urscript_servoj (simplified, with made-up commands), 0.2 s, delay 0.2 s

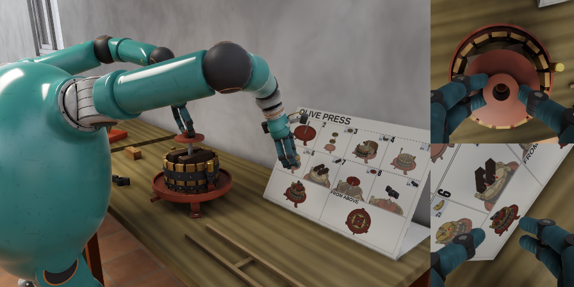R joints 84 103 -85 109 -101 61 12, 460 -504 974, 35 -20 -91, -89 -37 -26, 37, tips 0 -28 145, 12 26 147, -12 27 147. L joints 117 14 -78 90 -90 78 -18, 368 -189 1033, 25 -14 -96, -51 -86 0, 29, tips 0 23 144, 12 -22 146, -12 -22 146. Torso joints 477. Base. Camera -457 -961 1338, 74 60 -30, 62 -78 -3
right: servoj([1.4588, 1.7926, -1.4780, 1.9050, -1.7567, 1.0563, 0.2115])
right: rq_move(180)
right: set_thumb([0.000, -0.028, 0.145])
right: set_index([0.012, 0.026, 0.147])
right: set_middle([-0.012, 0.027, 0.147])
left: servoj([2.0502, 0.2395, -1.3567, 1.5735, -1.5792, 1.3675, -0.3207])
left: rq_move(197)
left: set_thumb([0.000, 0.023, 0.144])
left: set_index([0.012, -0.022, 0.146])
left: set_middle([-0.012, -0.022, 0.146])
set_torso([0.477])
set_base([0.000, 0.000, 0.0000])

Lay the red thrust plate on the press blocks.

right: servoj([1.4585, 1.7927, -1.4783, 1.9061, -1.7574, 1.0564, 0.2125])
right: set_thumb([0.000, -0.027, 0.146])
right: set_index([0.012, 0.025, 0.147])
left: servoj([2.0100, 0.2165, -1.4038, 1.5857, -1.6326, 1.3317, -0.2930])
left: rq_move(227)
left: set_thumb([0.000, -0.007, 0.129])
left: set_index([0.012, 0.002, 0.136])
left: set_middle([-0.012, 0.002, 0.136])
